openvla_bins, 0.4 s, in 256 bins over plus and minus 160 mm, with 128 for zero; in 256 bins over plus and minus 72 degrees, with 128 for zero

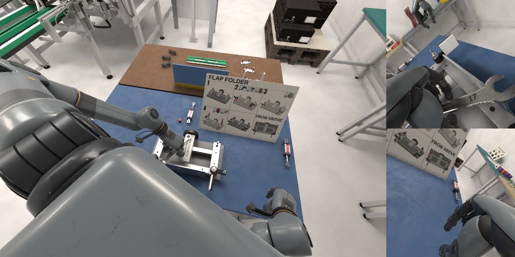R 275 269 557, 1 53 85, 65 -65 40, 12, tips 17 27 124, 25 66 125, 6 44 74, -13 40 67. L -85 111 729, 2 56 82, -91 -33 24, 11, tips 17 -27 108, 26 -66 109, 6 -44 74, -13 -40 67. Base. Head 36 58. Camera 743, 0 -53 -85

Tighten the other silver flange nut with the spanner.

128 128 128 128 128 128 31 128 128 128 128 128 128 128 128 128 128 128 128 128 128 128 129 127 129 25 128 126 128 128 130 128 128 128 128 128 128 128 128 128 128 128 128
